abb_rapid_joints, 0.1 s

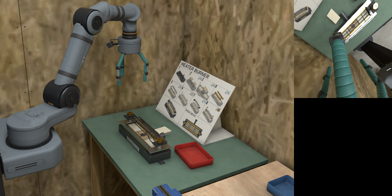R joints -26 3 23 77 -29 96 -4, 549 220 265, 0 0 -100, -3 -100 0, 128. Torso joints 796. Base. Camera -110 -1090 826, 46 79 -40, 87 -49 3
MoveAbsJ [-26.3,2.9,22.9,76.7,-29.2,96.4,-4.0], vmax, fine, tool0;
g_MoveTo 128.0;
Set_torso [796.4];
Set_base [0.0,0.0,0.0];

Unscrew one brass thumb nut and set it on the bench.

MoveAbsJ [-28.3,5.6,23.4,76.4,-29.1,96.2,9.4], vmax, fine, tool0;
g_MoveTo 88.0;
